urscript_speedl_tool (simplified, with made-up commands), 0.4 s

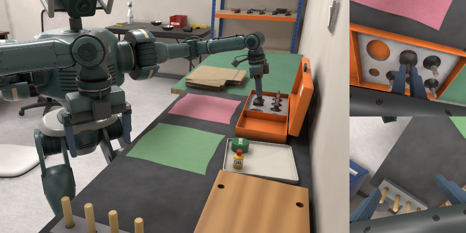R -159 333 575, 0 100 0, 86 0 50, 110. L 351 422 1162, 19 98 -7, 35 0 94, 10. Base. Camera 494, 0 42 91, 100 -1 0

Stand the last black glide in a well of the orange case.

right: speedl(in_tool([0.000, 0.000, 0.000, 0.00, 0.00, 0.00]), a=5)
right: rq_move(0)
left: speedl(in_tool([0.004, 0.000, 0.032, 0.00, 0.00, 0.00]), a=5)
left: rq_move(237)
set_base([0.000, 0.000, 0.000])
